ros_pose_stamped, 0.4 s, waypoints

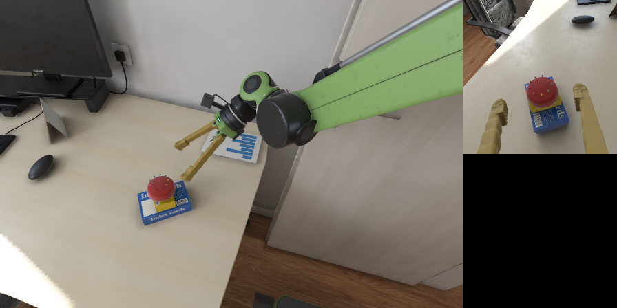R 322 551 927, -41 62 -67, 83 55 1, 96. Camera -33 339 1373, 68 16 -72, 29 -96 5
pose: {position: {x: 0.3219, y: 0.5507, z: 0.9272}, orientation: {x: -0.430, y: -0.805, z: -0.195, w: 0.358}}
gripper: {position: 0.0958}

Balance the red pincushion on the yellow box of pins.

pose: {position: {x: 0.3236, y: 0.5476, z: 0.9309}, orientation: {x: -0.430, y: -0.805, z: -0.196, w: 0.359}}
